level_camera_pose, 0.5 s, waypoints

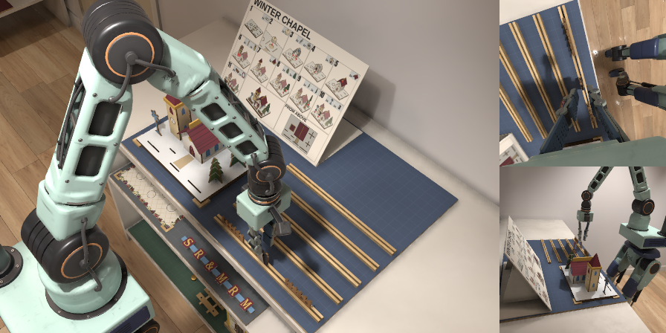R 27 993 608, 0 100 0, -75 0 -66, 22. Base. Camera 1914, 0 77 64, 100 0 0
R507748402500600500425500434022 B500500500

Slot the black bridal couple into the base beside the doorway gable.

R507755402501600500425500434022
